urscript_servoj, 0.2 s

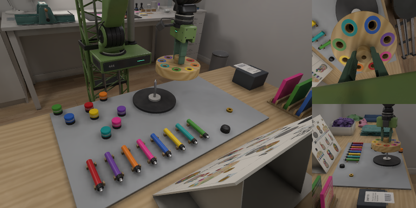R joints -1 22 118 0 40 -75, 691 11 172, 0 0 -100, -97 24 0, 35. Torso joints 575. Base. Camera 1202 -453 442, -66 48 -57, 55 83 6
servoj([-0.0174, 0.3820, 2.0651, 0.0019, 0.6919, -1.3081])
rq_move(170)
set_torso([0.575])
set_base([0.000, 0.000, 0.0000])

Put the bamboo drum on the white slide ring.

servoj([0.0095, 0.3767, 2.0700, 0.0028, 0.6927, -1.4840])
rq_move(254)
